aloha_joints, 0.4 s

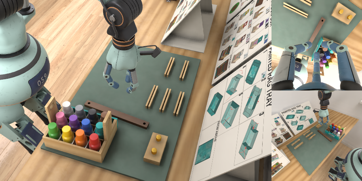R joints 13 16 113 3 43 85, 412 -99 181, 0 0 -100, -17 -98 0, 32, tips 0 -24 147, 21 12 147, -21 12 146. Torso joints 270. Base. Camera 601 -723 821, -17 68 -72, 97 26 2
[0.232, 0.278, 1.978, 0.055, 0.742, 1.476, 0.23, 0.000, -0.024, 0.147, 0.021, 0.012, 0.147, -0.021, 0.012, 0.146, 0.270, 0.000, 0.000, 0.000]

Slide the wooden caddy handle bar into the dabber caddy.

[0.230, 0.313, 1.992, 0.057, 0.694, 1.474, 0.31, 0.000, -0.030, 0.147, 0.026, 0.015, 0.147, -0.027, 0.016, 0.146, 0.270, 0.000, 0.000, 0.000]
